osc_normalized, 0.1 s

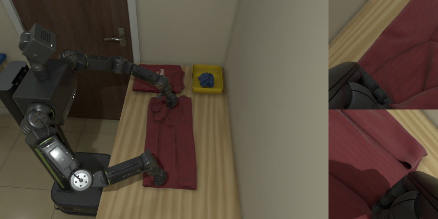R 584 -239 29, -32 -1 -95, 95 3 -32, 0, tips 13 36 105, 20 43 106, 3 43 106, -10 39 102, -23 40 92. L 623 247 44, -23 2 -97, -97 9 23, 0, tips 10 -32 105, 14 -43 105, 1 -40 107, -11 -38 102, -23 -40 92. Base. Camera 663 -822 1265, -5 65 -76, 100 8 1

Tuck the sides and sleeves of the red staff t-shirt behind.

[0.006, 0.000, 0.000, 0.000, 0.000, 0.000, 1.00, 0.000, 0.000, 0.000, 0.000, 0.000, 0.000, 0.000, 0.000, 0.000, 0.000, 0.000, 0.000, 0.000, 0.000, 0.000, 0.003, 0.000, -0.002, 0.000, 0.000, 0.000, 1.00, 0.000, 0.000, 0.000, 0.000, 0.000, 0.000, 0.000, 0.000, 0.000, 0.000, 0.000, 0.000, 0.000, 0.000, 0.000, 0.000, 0.000, 0.000]
